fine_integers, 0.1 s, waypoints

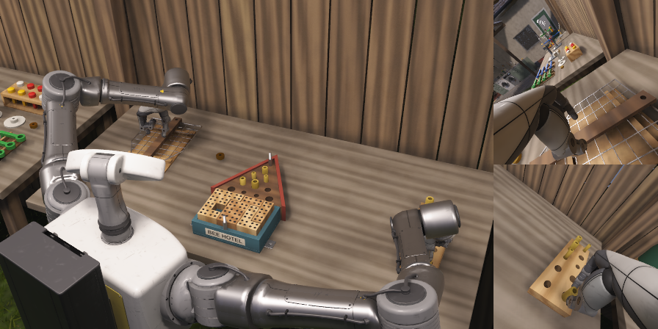R 621 -475 66, 0 0 -100, 98 21 0, 6, tips 16 35 134, 17 65 136, 6 47 80, -11 43 71. L 614 482 71, 0 0 -100, 33 -94 0, 25, tips 14 -22 134, 17 -79 136, 6 -47 80, -11 -44 71. Base. Camera -511 -834 1188, 62 51 -60, 61 -79 -4
62061,-47470,6594,-19773,-24373,-48,559,1590,3459,13439,1663,6541,13605,618,4737,8021,-1058,4343,7133,61435,48216,7075,-30960,-5247,23,2517,1383,-2164,13397,1673,-7940,13574,621,-4663,8002,-1067,-4379,7140,0,0,0

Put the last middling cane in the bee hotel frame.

62065,-47529,6646,-19653,-24468,101,0,1691,4708,12974,1869,5353,13085,669,4735,7821,-1057,4343,6978,61438,48277,7035,-30995,-5256,74,2535,1375,-2198,13467,1654,-7957,13574,610,-4665,8014,-1069,-4375,7150,-31,4,0
